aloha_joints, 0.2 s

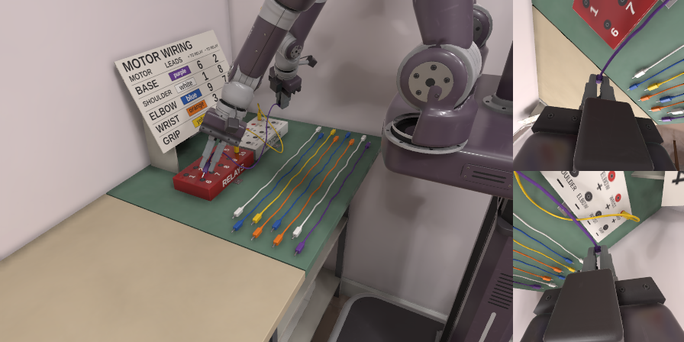R joints -14 35 28 88 -55 29 -6, 517 -171 135, 26 -35 -90, 88 -30 37, 11. L joints -4 12 67 67 -56 27 -11, 504 242 132, 30 36 -88, -83 -36 -43, 11. Torso joints 782. Base. Camera 17 814 565, 45 -72 -53, -86 -51 -4
[-0.070, 0.215, 1.168, 1.173, -0.975, 0.475, -0.189, 0.12, -0.237, 0.604, 0.494, 1.542, -0.960, 0.510, -0.098, 0.12, 0.782, 0.000, 0.000, 0.000]

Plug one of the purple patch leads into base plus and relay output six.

[-0.016, 0.126, 1.238, 1.176, -0.947, 0.270, -0.092, 0.00, -0.217, 0.557, 0.526, 1.528, -0.942, 0.331, 0.009, 0.00, 0.782, 0.000, 0.000, 0.000]
